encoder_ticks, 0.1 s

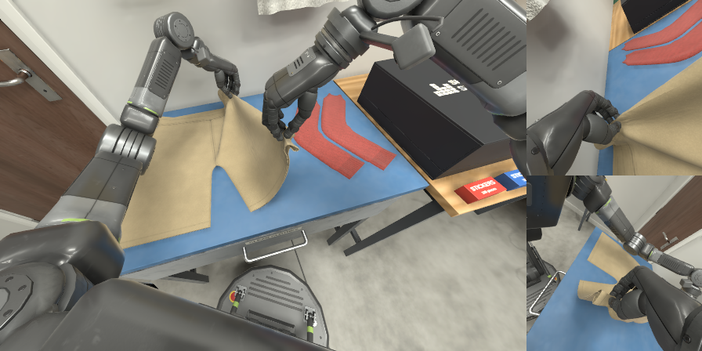R joints 103 18 -68 94 115 -81 -29, 399 53 363, 0 0 -100, -34 94 0, 0, tips 14 46 122, 16 59 126, 3 55 125, -13 51 122, -27 52 109. L joints 76 34 -31 64 65 -86 -25, 663 292 253, 0 0 -100, -79 62 0, 0, tips 17 -45 122, 22 -60 126, 4 -58 125, -12 -54 122, -27 -54 109. Torso joints 191. Base. Head 15 48. Camera 144 22 603, 52 17 -83, 26 -97 -4
3222,2257,1278,3121,3357,1125,1714,0,14,46,122,16,59,126,3,55,125,-13,51,122,-27,52,109,2917,2430,1701,2778,2788,1073,1763,0,17,-45,122,22,-60,126,4,-58,125,-12,-54,122,-27,-54,109,191,0,0,2048,2219,2594

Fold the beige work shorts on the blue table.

3230,2259,1268,3120,3366,1135,1711,0,19,70,109,20,38,118,4,47,121,-13,51,121,-27,52,109,2918,2430,1700,2775,2788,1073,1761,0,19,-69,109,20,-40,118,4,-49,121,-12,-53,122,-27,-54,109,192,0,0,2048,2219,2594
